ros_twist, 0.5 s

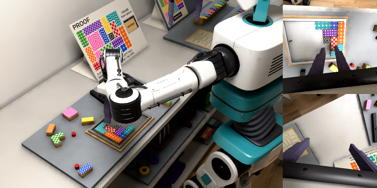R 498 -82 263, 1 1 -100, 26 97 1, 128. L 321 458 84, -7 15 -99, -42 89 17, 29. Base. Camera -518 945 992, 61 -47 -63, -61 -79 0

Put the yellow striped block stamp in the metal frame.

right_twist: {linear: {x: 0.000, y: 0.000, z: 0.000}, angular: {x: 0.00, y: 0.00, z: 0.00}}
right_gripper: {position: 0.128}
left_twist: {linear: {x: 0.154, y: 0.099, z: -0.008}, angular: {x: -0.21, y: -0.20, z: 1.05}}
left_gripper: {position: 0.034}
cmd_vel: {linear: {x: 0.000, y: 0.000}, angular: {z: 0.000}}
